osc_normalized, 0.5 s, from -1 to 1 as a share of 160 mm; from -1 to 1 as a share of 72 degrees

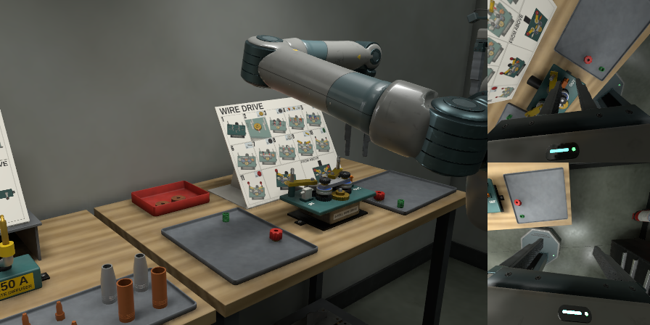R 433 -350 321, 0 0 -100, 0 -100 0, 128. L 543 26 159, 0 0 -100, -58 -81 0, 36. Base. Camera -433 881 499, 85 -44 -29, -46 -89 1

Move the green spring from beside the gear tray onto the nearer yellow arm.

[0.000, 0.000, 0.000, 0.000, 0.000, 0.000, -1.00, -0.366, -0.471, -0.507, 0.000, 0.001, 0.470, 0.41, 0.000, 0.000, 0.000]
